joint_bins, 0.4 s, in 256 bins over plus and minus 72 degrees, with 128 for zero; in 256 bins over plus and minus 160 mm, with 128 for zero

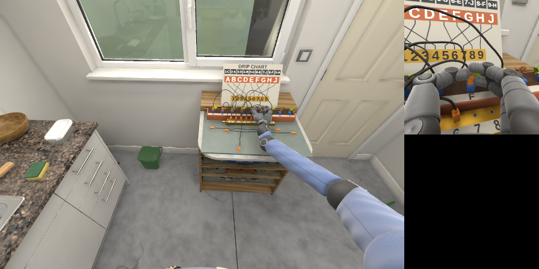R joints 38 31 -57 63 32 -22 144, 1119 -405 946, 97 -20 -11, -21 -98 -2, 0, tips 0 -13 158, 15 2 159, -15 13 160. Torso joints 897. Base. Camera 138 -6 1713, 68 2 -73, 2 -100 0

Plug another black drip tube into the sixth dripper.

128 128 128 128 128 128 128 0 128 128 128 128 128 128 128 128 128 128 128 128 128
